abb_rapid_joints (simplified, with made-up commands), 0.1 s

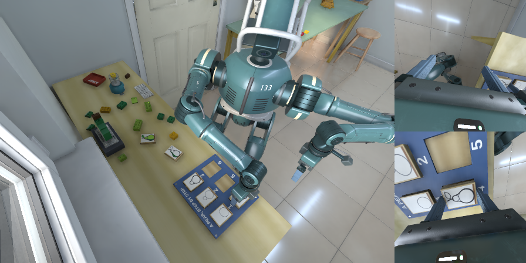R joints 97 -9 -107 68 -75 76 11, 447 116 36, -1 1 -100, -89 45 1, 72. L joints 124 80 -108 140 -79 98 -58, 290 300 139, 4 8 -100, 89 -45 0, 110. Torso joints 250. Base. Camera 797 42 798, -59 -22 -78, -40 91 5
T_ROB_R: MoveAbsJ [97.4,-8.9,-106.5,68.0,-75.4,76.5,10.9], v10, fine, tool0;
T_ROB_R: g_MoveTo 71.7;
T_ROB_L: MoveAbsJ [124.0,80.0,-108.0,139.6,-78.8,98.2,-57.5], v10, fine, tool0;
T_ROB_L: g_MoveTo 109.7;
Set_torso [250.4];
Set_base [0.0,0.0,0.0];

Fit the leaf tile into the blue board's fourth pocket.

T_ROB_R: MoveAbsJ [96.7,-9.0,-107.0,67.8,-75.8,75.9,10.9], v50, fine, tool0;
T_ROB_R: g_MoveTo 63.0;
